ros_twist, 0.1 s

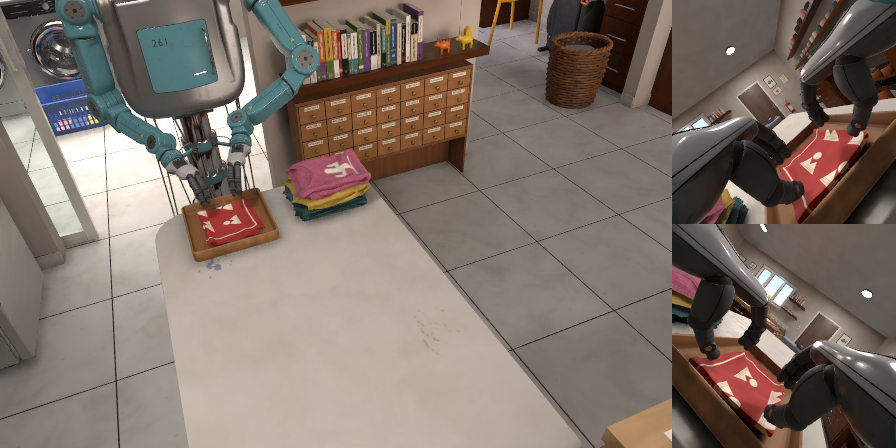R 440 -44 67, 45 20 -87, 85 19 49, 36, tips 15 21 124, 21 72 125, 4 72 125. L 437 55 68, 46 -18 -87, -86 17 -49, 36, tips 15 -21 124, 21 -72 125, 5 -72 125. Base. Camera 1743 -47 899, -76 23 -61, 34 94 -7

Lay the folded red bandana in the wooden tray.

right_twist: {linear: {x: -0.024, y: -0.005, z: 0.034}, angular: {x: 0.00, y: 0.00, z: 0.00}}
right_gripper: {position: 0.036}
right_thumb: {thumb_x: 0.000, thumb_y: 0.000, thumb_z: 0.000}
right_index: {index_x: 0.000, index_y: 0.000, index_z: 0.000}
right_middle: {middle_x: 0.000, middle_y: 0.000, middle_z: 0.000}
left_twist: {linear: {x: -0.029, y: 0.005, z: 0.039}, angular: {x: 0.00, y: 0.00, z: 0.00}}
left_gripper: {position: 0.036}
left_thumb: {thumb_x: 0.000, thumb_y: 0.000, thumb_z: 0.000}
left_index: {index_x: 0.000, index_y: 0.000, index_z: 0.000}
left_middle: {middle_x: 0.000, middle_y: 0.000, middle_z: 0.000}
cmd_vel: {linear: {x: 0.000, y: 0.000}, angular: {z: 0.00}}
